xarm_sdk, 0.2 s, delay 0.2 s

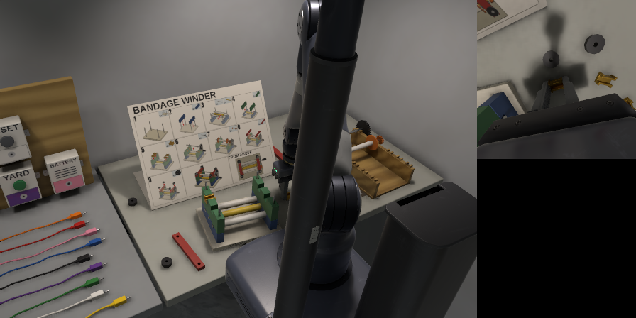R 373 -152 15, 0 0 -100, -7 -100 0, 27. Base. Camera -409 462 851, 71 -39 -59, -46 -89 4
arm.set_servo_cartesian([372.9, -152.1, 14.8, 180.0, -0.2, -4.1])
arm.set_gripper_position(205)
base.move(0.0, 0.0, 0.0)

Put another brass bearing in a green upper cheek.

arm.set_servo_cartesian([371.3, -135.8, 66.5, 180.0, -0.2, -4.4])
arm.set_gripper_position(3)
base.move(-0.1, -0.1, 0.0)
